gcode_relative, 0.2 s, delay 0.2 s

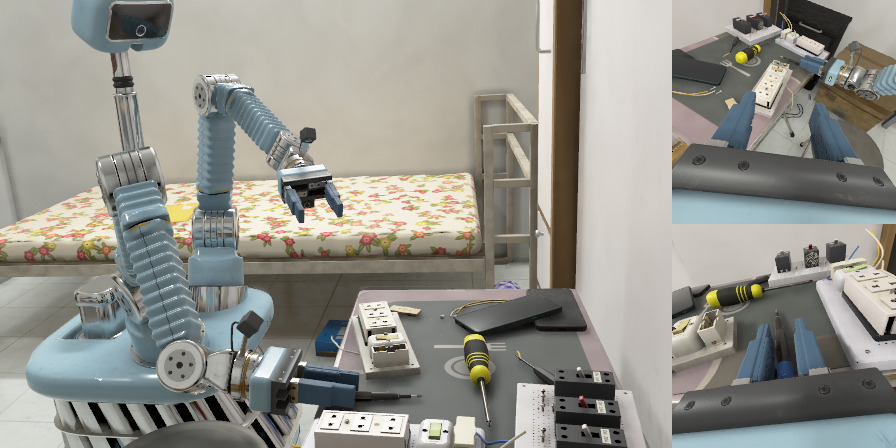R 522 -591 24, 99 -1 -12, -1 -100 0, 26. L 426 -228 175, 43 -84 -34, -89 -46 0, 61. Camera 671 -1383 474, -18 95 -27, 98 16 -7

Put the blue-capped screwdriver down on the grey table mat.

T1 G91 G1 X-30.2 Y2.6 Z28.7 A0.6 B5.2 C-2.6 S48.9
